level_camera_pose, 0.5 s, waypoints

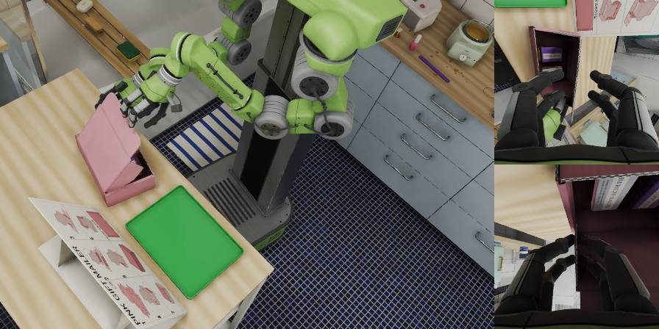R -262 1180 862, -68 62 -39, 49 -2 -87, 0, tips 19 -7 146, 18 6 146, -18 6 146, -18 -7 146. L -143 1048 768, -50 81 -31, -65 -59 -48, 39, tips 18 27 146, 18 -27 147, -18 -27 147, -18 28 147. Base. Camera 2157, 13 84 52, 99 -15 0
R435795466432562461549498413000t500500500i500500500m500500500r500500500 L464762442450581469435441452039t500500500i500500500m500500500r500500500 B500500500

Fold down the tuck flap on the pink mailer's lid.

R434795465432562460549498413000t500515492i500480490m500481490r500518490 L463761442450581470431441458039
